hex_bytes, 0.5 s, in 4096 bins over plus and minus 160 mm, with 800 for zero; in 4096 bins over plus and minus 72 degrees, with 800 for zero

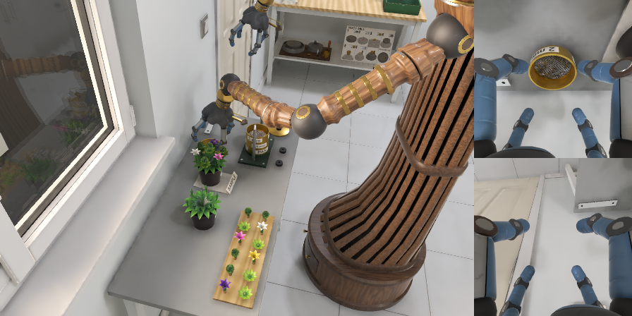R 51 759 1686, -34 93 11, -85 -26 -46, 111, tips 0 -65 178, 64 0 178, 0 66 179, -65 0 178. L -99 1004 1297, -30 95 8, 46 22 -86, 115, tips 0 67 178, 67 1 178, 0 -67 178, -67 0 179. Camera 1098, 1 66 75, 100 -2 0

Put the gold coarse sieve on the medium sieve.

8008008008008008006F580080080080080080080080080080080080086A8689CC800800800696800800800800800800800800800800800800
